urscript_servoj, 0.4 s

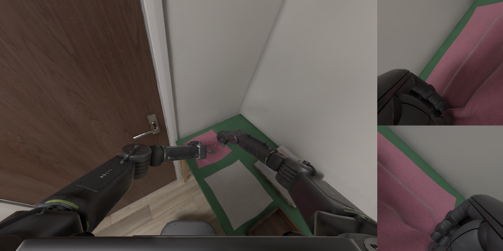R joints 43 30 -66 57 52 -29 5, 608 -212 12, 3 -3 -100, 92 39 2, 0, tips 14 36 101, 17 48 105, 4 49 105, -10 44 102, -24 74 92. L joints 55 -1 -102 58 21 -65 98, 534 -41 12, 1 3 -100, -98 -19 -2, 0, tips 15 -38 101, 18 -49 105, 3 -49 105, -11 -43 102, -24 -45 92. Torso joints 851. Base. Head 0 49. Camera 131 -1 719, 66 0 -75, 0 -100 0
servoj([0.7541, 0.5321, -1.1524, 0.9936, 0.9056, -0.5068, 0.0875]) # right
rq_move(255) # right
set_thumb([0.014, 0.036, 0.101]) # right
set_index([0.017, 0.048, 0.105]) # right
set_middle([0.004, 0.049, 0.105]) # right
set_ring([-0.010, 0.044, 0.102]) # right
set_little([-0.024, 0.074, 0.092]) # right
servoj([0.9523, -0.0190, -1.7788, 1.0045, 0.3584, -1.1301, 1.7187]) # left
rq_move(255) # left
set_thumb([0.015, -0.038, 0.101]) # left
set_index([0.018, -0.049, 0.105]) # left
set_middle([0.003, -0.049, 0.105]) # left
set_ring([-0.011, -0.043, 0.102]) # left
set_little([-0.024, -0.045, 0.092]) # left
set_torso([0.851])
set_base([0.000, 0.000, 0.0000])
set_head([-0.0013, 0.8506])

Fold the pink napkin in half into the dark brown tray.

servoj([0.7596, 0.5883, -1.1330, 1.1157, 0.8573, -0.5807, 0.1587]) # right
rq_move(254) # right
set_thumb([0.015, 0.048, 0.096]) # right
set_index([0.017, 0.036, 0.101]) # right
set_middle([0.004, 0.043, 0.103]) # right
set_ring([-0.010, 0.043, 0.102]) # right
set_little([-0.023, 0.075, 0.092]) # right
servoj([0.9894, 0.0291, -1.7533, 1.1313, 0.3773, -1.2103, 1.7114]) # left
set_thumb([0.015, -0.050, 0.096]) # left
set_index([0.017, -0.037, 0.101]) # left
set_middle([0.003, -0.042, 0.102]) # left
set_little([-0.023, -0.045, 0.092]) # left
set_base([0.000, 0.000, -0.0005])
